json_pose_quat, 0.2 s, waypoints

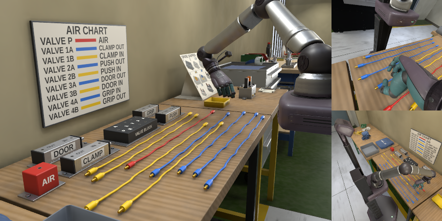R 411 -274 92, -21 -30 -93, -67 74 -8, 14, tips 17 27 106, 17 68 108, 6 44 74, -10 40 66, -21 39 60. Base. Camera 47 1049 366, 46 -86 -24, -89 -47 -2
{"arm": {"position": [0.411, -0.274, 0.092], "rotation": [0.155, 0.345, -0.920, 0.104], "gripper": 0.014, "thumb": [0.017, 0.027, 0.106], "index": [0.017, 0.068, 0.108], "middle": [0.006, 0.044, 0.074], "ring": [-0.010, 0.040, 0.066], "little": [-0.021, 0.039, 0.060]}, "base": [0.000, 0.000, 0.000]}

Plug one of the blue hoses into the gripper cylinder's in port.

{"arm": {"position": [0.415, -0.273, 0.082], "rotation": [0.162, 0.435, -0.877, 0.125], "index": [0.018, 0.067, 0.107], "middle": [0.006, 0.044, 0.075], "ring": [-0.010, 0.040, 0.067]}}
